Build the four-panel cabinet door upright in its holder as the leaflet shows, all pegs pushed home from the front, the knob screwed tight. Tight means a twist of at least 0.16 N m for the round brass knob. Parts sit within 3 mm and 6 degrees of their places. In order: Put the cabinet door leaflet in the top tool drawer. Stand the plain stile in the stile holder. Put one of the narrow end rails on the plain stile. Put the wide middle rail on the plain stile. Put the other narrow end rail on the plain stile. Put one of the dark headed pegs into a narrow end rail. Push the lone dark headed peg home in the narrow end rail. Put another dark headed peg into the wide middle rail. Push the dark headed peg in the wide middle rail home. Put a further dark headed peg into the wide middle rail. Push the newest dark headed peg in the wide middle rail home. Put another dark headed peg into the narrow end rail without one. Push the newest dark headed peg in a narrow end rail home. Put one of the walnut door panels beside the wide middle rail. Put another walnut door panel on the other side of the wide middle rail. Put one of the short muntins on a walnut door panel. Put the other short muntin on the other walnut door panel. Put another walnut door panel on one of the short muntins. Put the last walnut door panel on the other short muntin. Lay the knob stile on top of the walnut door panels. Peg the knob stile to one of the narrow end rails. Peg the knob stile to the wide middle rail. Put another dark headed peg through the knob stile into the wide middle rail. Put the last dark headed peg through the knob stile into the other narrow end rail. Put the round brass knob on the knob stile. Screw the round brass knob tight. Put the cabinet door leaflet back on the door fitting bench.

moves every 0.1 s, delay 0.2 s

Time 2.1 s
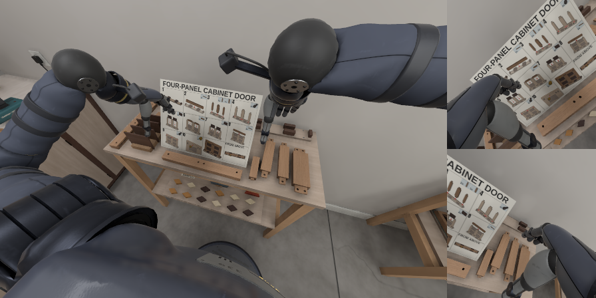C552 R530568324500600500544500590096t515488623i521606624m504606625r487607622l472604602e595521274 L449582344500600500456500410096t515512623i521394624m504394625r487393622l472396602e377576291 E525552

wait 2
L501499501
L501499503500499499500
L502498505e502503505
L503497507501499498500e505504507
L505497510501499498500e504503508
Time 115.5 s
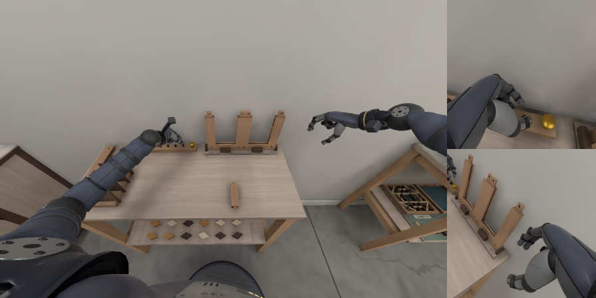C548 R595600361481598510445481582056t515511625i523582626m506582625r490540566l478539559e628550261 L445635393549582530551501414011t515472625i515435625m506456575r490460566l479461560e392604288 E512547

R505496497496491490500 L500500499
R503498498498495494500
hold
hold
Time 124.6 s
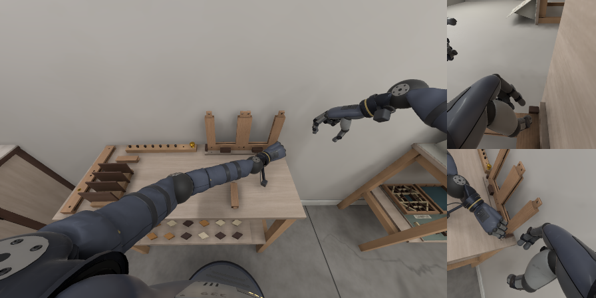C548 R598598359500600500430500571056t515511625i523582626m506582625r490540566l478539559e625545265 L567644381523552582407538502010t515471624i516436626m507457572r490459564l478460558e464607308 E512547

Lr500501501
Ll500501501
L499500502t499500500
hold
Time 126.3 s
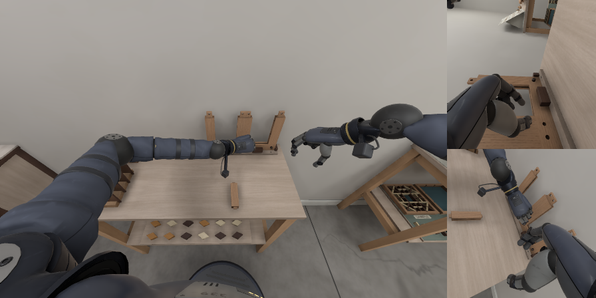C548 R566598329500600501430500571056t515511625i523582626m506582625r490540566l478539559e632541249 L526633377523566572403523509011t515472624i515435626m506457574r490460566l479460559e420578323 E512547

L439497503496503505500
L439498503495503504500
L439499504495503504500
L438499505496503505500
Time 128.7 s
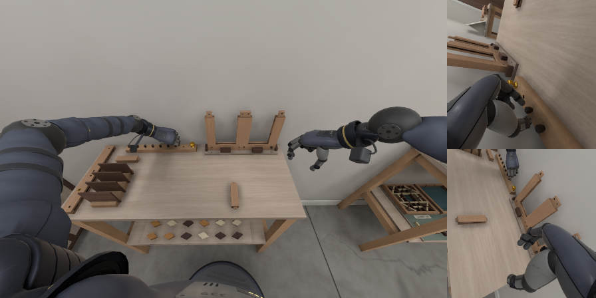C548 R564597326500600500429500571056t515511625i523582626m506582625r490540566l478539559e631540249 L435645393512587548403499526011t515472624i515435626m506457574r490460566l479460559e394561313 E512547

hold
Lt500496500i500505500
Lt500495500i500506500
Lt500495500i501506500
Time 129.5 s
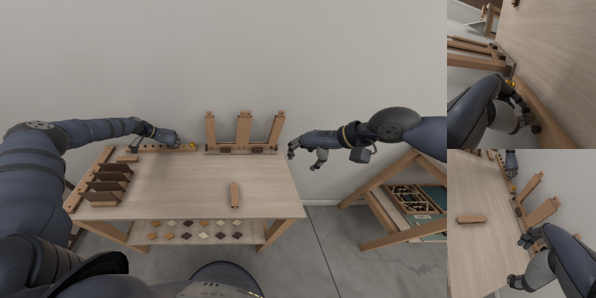C548 R564597326500600500429500571056t515511625i523582626m506582625r490540566l478539559e631540249 L435646393512587548403499526003t515467624i516440626m506457574r490460566l479460559e394561313 E512547

L499501500t501491497i502509496m500500497r500500497l500500497
L499499500t501494498i501505498
L499493500t500496499m500500497r500500497
L499486500m500500497r500500497l500499498
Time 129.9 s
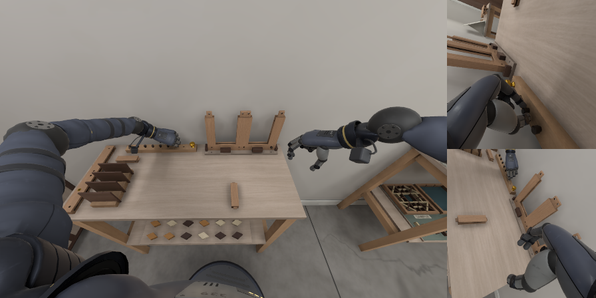C548 R564597326500600500429500571056t515511625i523582626m506582625r490540566l478539559e631540249 L435646393512587548403499526002t515466624i516442626m506457573r490460565l479460558e394561313 E512547

L500481499r500499498
L501479498501500501500m500500498
L504480494502504504500
L509483489504509508500e492485493
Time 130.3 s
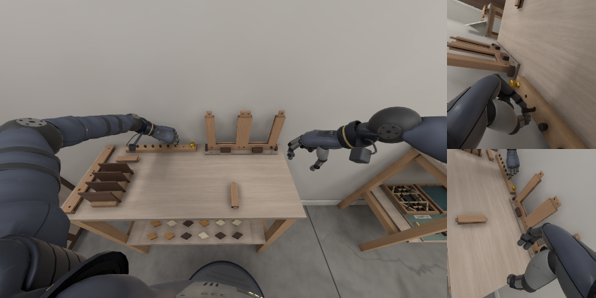C548 R564597326500600500429500571056t515511625i523582626m506582625r490540566l478539559e631540249 L435641392512587548403499525002t515466624i516442625m506456569r490460561l478460555e393558312 E512547

L517488484506514513500e494486494
L523492481508517518500e498486498
L529495481509519520500e502489501
L534496482509520520500t501495499r500499499e508493507
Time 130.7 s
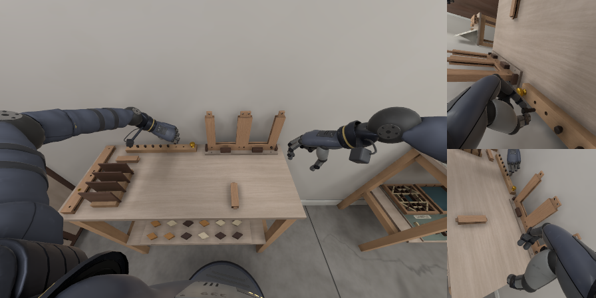C548 R564597326500600500429500571056t515511625i523582626m506582625r490540566l478539559e631540249 L439633388508585552408485537002t515466624i516442625m506456568r490459561l478459555e389552310 E512547

L539497485509521520500i500504499e516493513
L542498487509520520500e524490518
L545500489509520520500e533491523
L547500491510520520500e538494524
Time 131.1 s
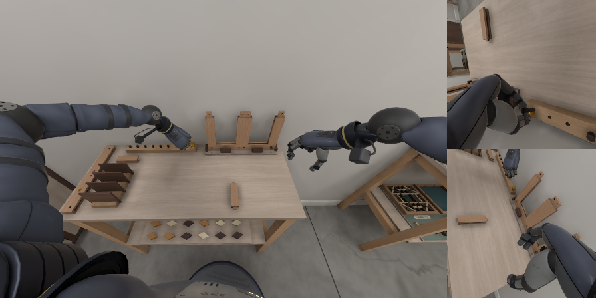C548 R564598326500600500429500571056t515511625i523582626m506582625r490540566l478539559e631540249 L453632381501578563432454557002t515466624i516442625m506456568r490458560l478459555e393548312 E512547

L549502492510520521500e546495525
L551504493509520521500e556494525
L551505495509520520500e562494522
R500500500 L550506496509520520500e565497517
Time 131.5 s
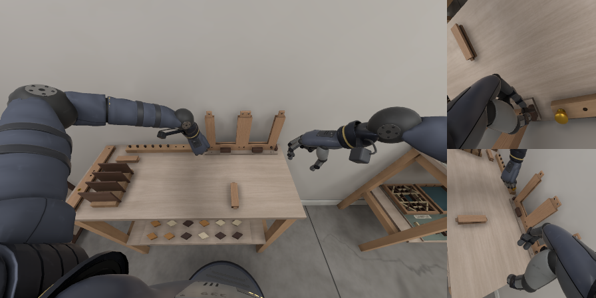C548 R564597326500600500429500571056t515511625i523582626m506582625r490540566l478539559e631540249 L473631377499567574469429563002t515466624i516442626m506456568r490458560l478459555e410544322 E512547

L549507497509520520500e562506512
R500500499 L548508497510520520500e558514507
L545509498510520520500e555521503
L542511499509520520500t502494498i501506498m500500499l501500499e546529500
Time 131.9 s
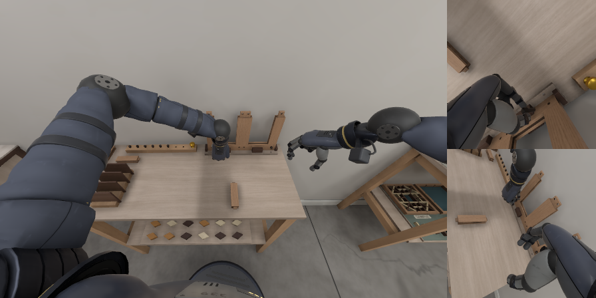C548 R563598326500600500429500571056t515511625i523582626m506582625r490540566l478539559e631540249 L496634375504556583512418555002t515466624i516442626m506456568r490458560l478459555e437544330 E512547

Re500499499 L539513499509521519500t502493498i501507498m500500498r500500499e539535496
L534514499510520519500t501492498i501508498m500500497r500500498l500500498e533535493
Re500503501 L527515499510519519500t501491497i501509497r500499497e528535492
L521515499509518518500t501490497i502510497m500500497l500499498e522531491
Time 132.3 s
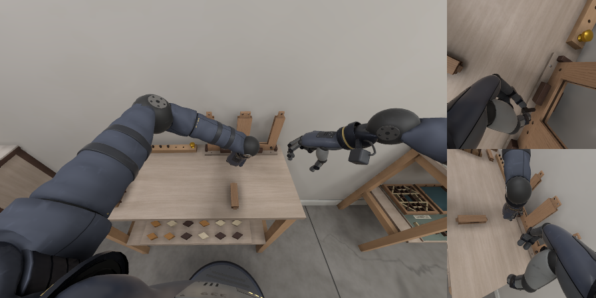C548 R564598326500600500430500571056t515511625i523582626m506582625r490540566l478539559e631539249 L515638374516547587551420533002t516466624i516442626m506456568r490458560l479459554e458556329 E512547

L515514501507515515500m500499498r500499498e514526492
L509509505505512511500m500499498l500499499e508520495
L503507511503507507500t501492497i501508497l500500499e501517496
L501503515t501493498i500507498e498514497
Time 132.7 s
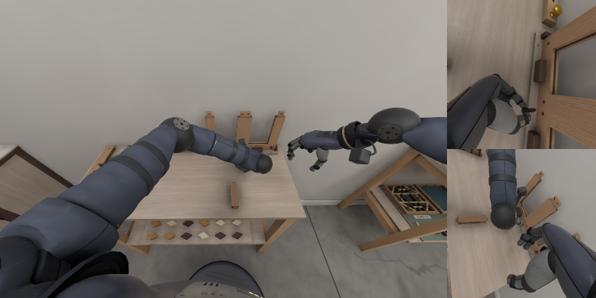C548 R563598326500600500429500571056t515511625i523582626m506582625r490540566l478539559e631540249 L526644374527541587575435507002t515466624i516443626m506456564r490457557l478459552e468569326 E512547

L499500511t501496499i500503499m500500501r500500501l501500500e498507499
Lm500501502r500501502l501501502
Lm500501503
Lr500501502l500501502
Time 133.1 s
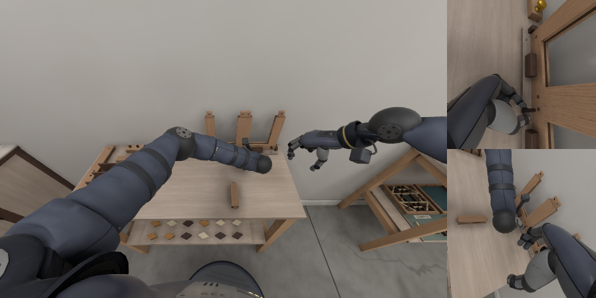C548 R564597326500600500429500571056t515511625i523582626m506582625r490540566l478539559e631540249 L527646379530540586580439500002t515466624i516442626m506455563r490457557l478458551e468575324 E512547

L500500500501500500500
L500501502503499500500
L500502503505499500500e501511496
L500502504504499500500
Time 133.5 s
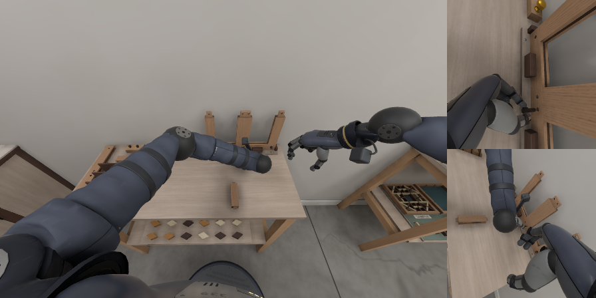C548 R564597326500600500429500571056t515511625i523582626m506582625r490540566l478539559e631540249 L527645379530540587580439500002t516466624i516442626m506456566r490459559l478460554e468575324 E512547

L499501504502499500500i500505498m500500501r500500501l501500501
L500500504t500496499e500505499
L500500504m500500501e498507499
L499500503e497506499
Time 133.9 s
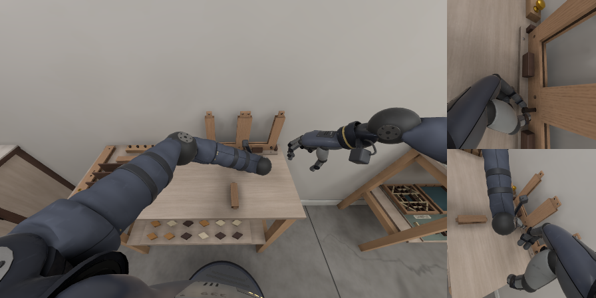C548 R564598326500600500429500571056t515511625i523582626m506582625r490540566l478539559e631540249 L527646381529535589579439498002t516466624i516442626m506456566r490459560l479460554e469578323 E512547

hold
hold
hold
L500500504
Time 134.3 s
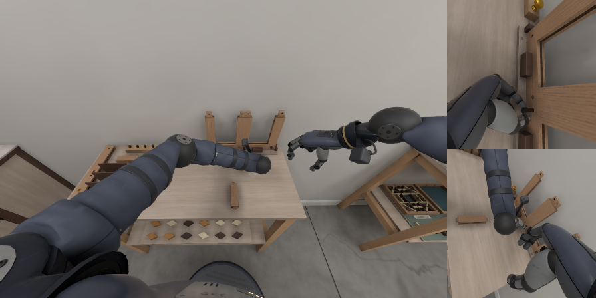C548 R564598326500600500429500571056t515511625i523582626m506582625r490540566l478539559e631540249 L527646382529535589580439498002t515466624i516442625m506456567r490459560l479460555e468580323 E512547

L500500507
L500500505
hold
hold
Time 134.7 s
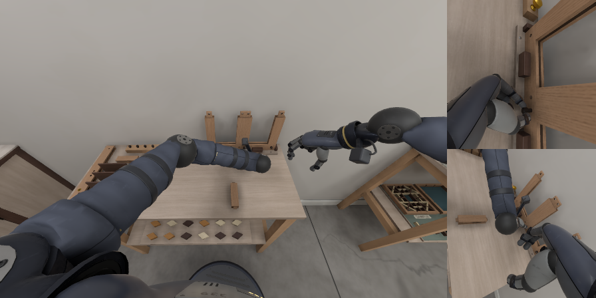C548 R564598326500600500429500571056t515511625i523582626m506582625r490540566l478539559e631540249 L527646384529535589580439498002t515466624i516442625m506456567r490459560l479460555e469580322 E512547

Lt500497499i500503499
Lt500499500i500501500
Lt500501500i500499500
Lt500502500i500498500
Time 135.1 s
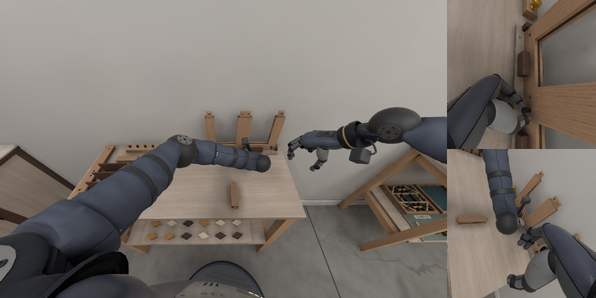C548 R564598326500600500429500571056t515511625i523582626m506582625r490540566l478539559e631540249 L527646384529535589580439498002t515466624i516442625m506456567r490459560l479460555e469580322 E512547

Lt500503500i499497500
Lt500504500i499496500
Lt500502500i499496500m500500502r500500502l500500501
Lm500501503r500501503l500501502
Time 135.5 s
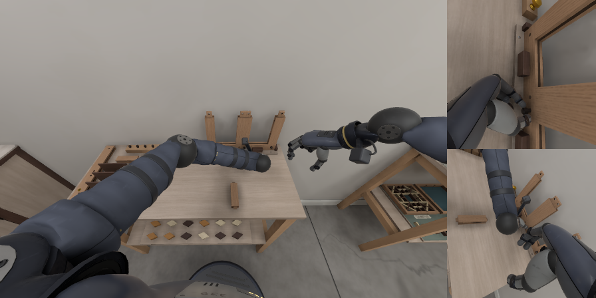C548 R564598326500600500429500571056t515511625i523582626m506582625r490540566l478539559e631540249 L527646384529535589580439498006t515469624i515439626m506456568r490459560l479460555e469580322 E512547

Li500498500m500500505r500502503l500501504
Lm500501503r500501503l500501503
L500500499m500500502
L500500492m500500502r500500502l500500501
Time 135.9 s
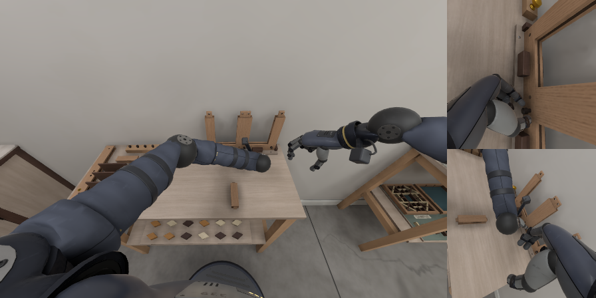C548 R564598326500600500429500571056t515511625i523582626m506582625r490540566l478539559e631540249 L527646384529535589580439498009t515471624i515436626m506457572r491460564l479461558e469580322 E512547

L501499486l500500501
L505495488
L509491494e504499499
L508492500e503503498
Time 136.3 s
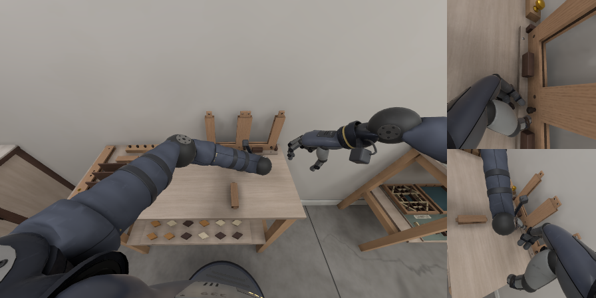C548 R564598326500600500429500571056t515511625i523582626m506582625r490540566l478539559e631540249 L528645380529535589580439498009t515471624i515435626m506457574r491460566l479461559e468580323 E512547

L504496505e501505498
L501498507e500505498
L500499507e500505498
Le499503499
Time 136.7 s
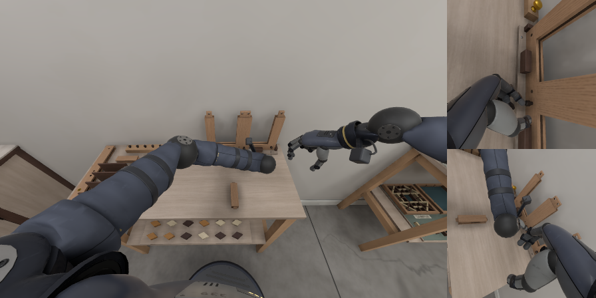C548 R563598326500600500429500571056t515511625i523582626m506582625r490540566l478539559e631540249 L530643381529535589580439498009t515471624i515435626m506457574r491460566l479461559e469581322 E512547

L500500501
hold
hold
L497500490499499499500t500501500
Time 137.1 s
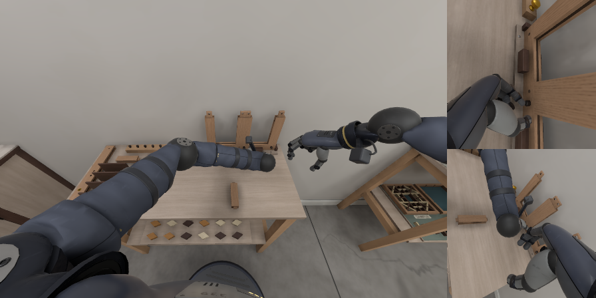C548 R564598326500600500429500571056t515511625i523582626m506582625r490540566l478539559e631540249 L530643382529535589580439498009t515471624i515435625m506457574r491460566l479461559e469582322 E512547

L492499482498497496500
L481498487496492491500
L470497497494487487500
L460496502492483483500
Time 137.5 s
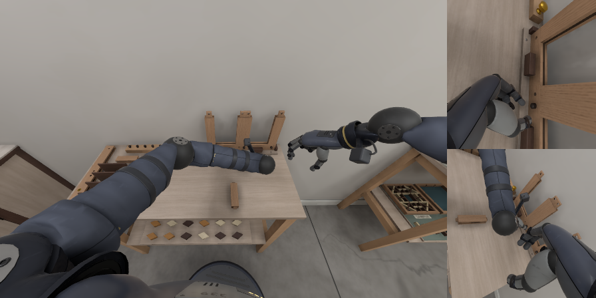C548 R563598326500600500429500571056t515511625i523582626m506582625r490540566l478539559e631540249 L528643378527536589577436502010t515471624i515435626m506457574r491460566l479461559e466582322 E512547

L454495503491481480500
L451494502490481479500
L449493501490481479500
L448492500491481480500
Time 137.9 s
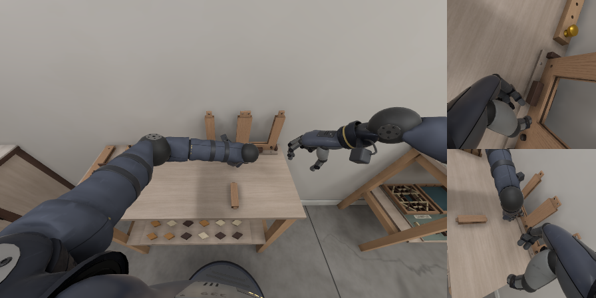C548 R564598326500600500429500571056t515511625i523582626m506582625r490540566l478539559e631540249 L509641378514542590553420529010t515471624i515435626m506457574r491460566l479461559e449582325 E512547

L448492500491481480500
L448493500490480480500
L448492500491480479500
L448493501491481479500
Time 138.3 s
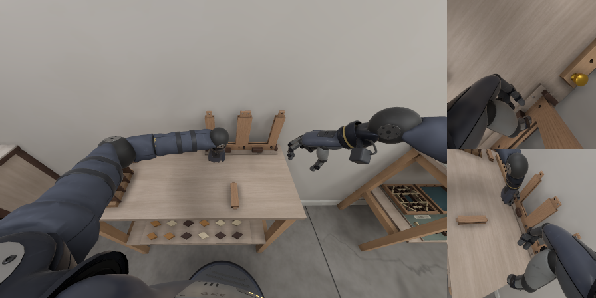C548 R564598326500600500429500571056t515511625i523582626m506582625r490540566l478539559e631540249 L486638378503552585515416552010t515471624i515435626m506457574r491460566l479461559e423582323 E512547

R499499500 L448493502491481480500
R500499500 L450493503490481480500
L453494504490481480500
L455496506491481480500
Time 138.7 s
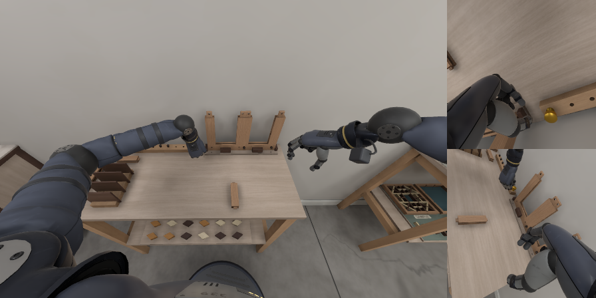C548 R563597326500600500429500571056t515511625i523582626m506582625r490540566l478539559e632540249 L463635379497565576473426561010t515471624i515435626m506457574r491460566l479461559e401580313 E512547

L456497507491481479500
L459497509491481479500
L462498511491481480500
L466501514490481480500
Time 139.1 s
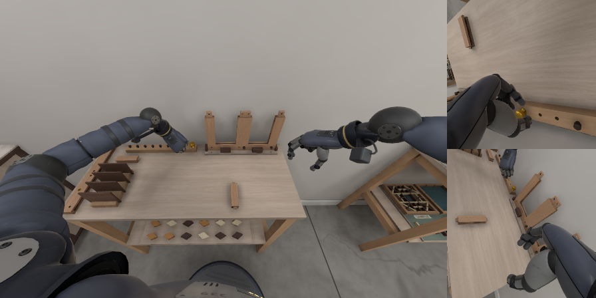C548 R564597326500600500429500571056t515511625i523582626m506582625r490540566l478539559e631540249 L443634381498576565435450557010t515472624i515435626m506457574r491460566l479461559e388578303 E512547

L470502516491481480500
L477503517492483482500
L482503515493485485500
L489503513495489488500
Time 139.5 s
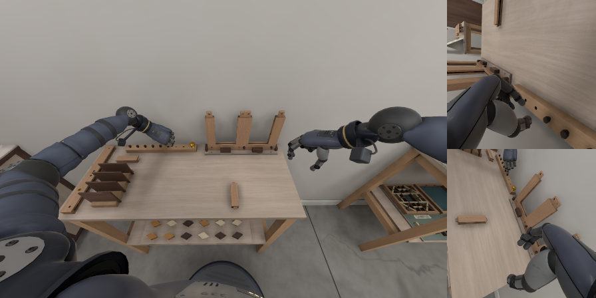C548 R564597326500600500429500571056t515511625i523582626m506582625r490540566l478539559e631540249 L429634387506584554410481539010t515472624i515435626m506457574r491460566l479461559e385579299 E512547

L493502510497492492500
L497502505498496496500
hold
hold
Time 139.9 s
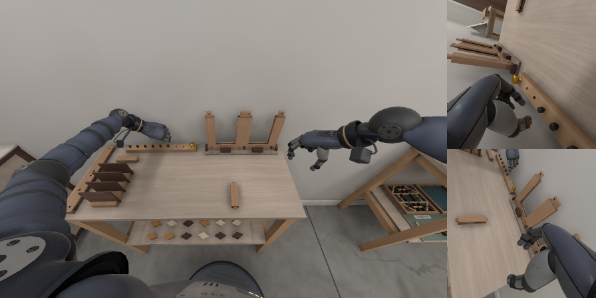C548 R564597326500600500429500571056t515511625i523582626m506582625r490540566l478539559e631540249 L425636392512587548403499525010t515471624i515435626m506457574r491460566l479461559e388582302 E512547

L500510500
L499520501
L500523501
L500520500
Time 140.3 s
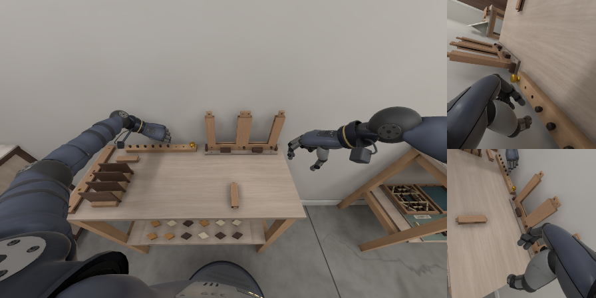C548 R564597326500600500429500571056t515511625i523582626m506582625r490540566l478539559e631540249 L425639393512587548403499526010t515471624i515435626m506457574r491460566l479461559e389582302 E512547

L500512499
R500500499
hold
L500500500
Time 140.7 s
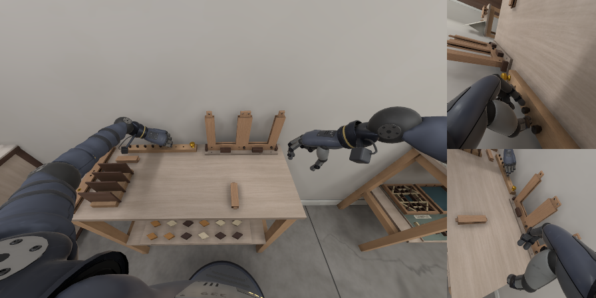C548 R564597326500600500429500571056t515511625i523582626m506582625r490540566l478539559e631540249 L425646393512587548403499526010t515471624i515435626m506457574r491460566l479461559e391586303 E512547

Lt500496500i500504500
Lt500495500i500505500
R500500500 Lt500495500i500506500
Lt500496500i501506500
Lt500496500i501506500
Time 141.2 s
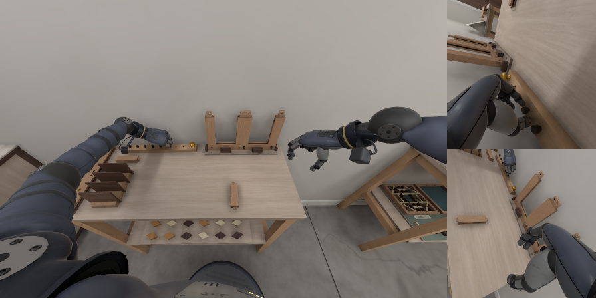C548 R564597326500600500429500571056t515511625i523582626m506582625r490540566l478539559e631540249 L425646393512587548403499526005t515468624i515439626m506457574r491460566l479461559e391586303 E512547

Lt500498499i500503499
Lt501494498i501507497m500500499r499499499l500500499
Lt501490497i502510496m500500497r500500497l501500497
L500499500t501490497r500500497
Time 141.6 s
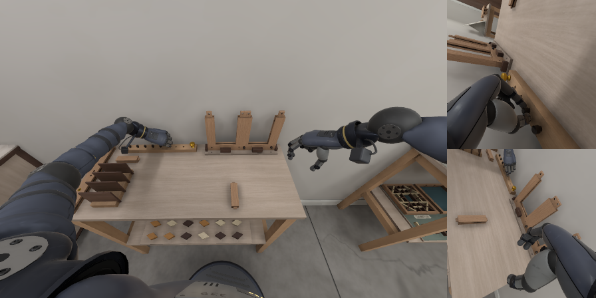C548 R564597326500600500429500571056t515511625i523582626m506582625r490540566l478539559e631540249 L425645393512587548403499526002t515467625i516442626m506457574r491460566l479461559e391586303 E512547

L499493499t501490497m500500497r500500497l501499497
L499486499i501510497m500500497r500500497l501500497
L499481500m500500497r500500497l500500498
L501479500m500500497r500500497l500500498
